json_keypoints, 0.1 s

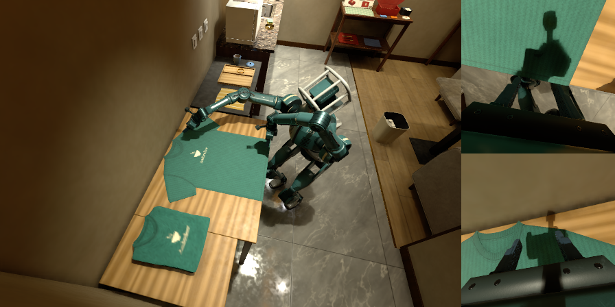R 700 -492 93, 48 -43 -76, -67 -74 0, 66. L 269 -107 99, -2 1 -100, -68 -74 0, 66. Base. Camera 959 542 1159, -32 -51 -80, -87 49 3
{"right": {"points": [642.2, -440.0, 184.7, 728.9, -460.0, 93.4, 671.4, -523.9, 93.3]}, "left": {"points": [271.1, -108.9, 218.6, 240.0, -139.2, 98.7, 298.2, -75.7, 98.5]}, "base": [0.0, 0.0, 0.000]}

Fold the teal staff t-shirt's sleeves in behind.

{"right": {"points": [644.4, -445.1, 162.6, 731.1, -465.2, 71.4, 673.6, -529.1, 71.3]}, "left": {"points": [269.4, -110.2, 193.6, 239.5, -141.3, 73.6, 297.0, -77.2, 73.6]}, "base": [0.0, -0.2, 0.000]}
